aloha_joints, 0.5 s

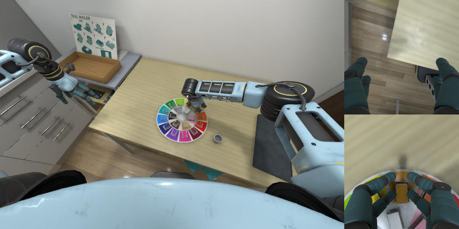R joints 79 18 -107 79 -119 81 32, 543 -132 42, 25 -34 -90, -80 -60 0, 18, tips 19 -17 131, 19 17 131, -19 17 132, -19 -17 131. L joints 107 81 -108 99 -88 88 -73, 439 444 195, 0 0 -100, 0 -100 0, 112, tips 19 66 131, 19 -66 131, -19 -66 131, -19 66 131. Torso joints 679. Base. Camera 122 5 611, 52 3 -85, 5 -100 0
[1.866, 1.421, -1.887, 1.720, -1.532, 1.540, -1.279, 1.00, 0.019, 0.066, 0.131, 0.019, -0.066, 0.131, -0.019, -0.066, 0.131, -0.019, 0.066, 0.131, 1.386, 0.322, -1.863, 1.377, -2.083, 1.414, 0.561, 0.16, 0.019, -0.017, 0.131, 0.019, 0.017, 0.131, -0.019, 0.017, 0.132, -0.019, -0.017, 0.131, 0.679, 0.000, 0.000, 0.000]

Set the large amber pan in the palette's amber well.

[1.866, 1.420, -1.887, 1.719, -1.532, 1.540, -1.280, 1.00, 0.019, 0.066, 0.131, 0.019, -0.066, 0.131, -0.019, -0.066, 0.131, -0.019, 0.066, 0.131, 1.379, 0.321, -1.866, 1.370, -2.088, 1.406, 0.561, 0.16, 0.019, -0.017, 0.131, 0.019, 0.017, 0.131, -0.019, 0.011, 0.130, -0.019, -0.010, 0.129, 0.679, 0.000, 0.000, 0.000]
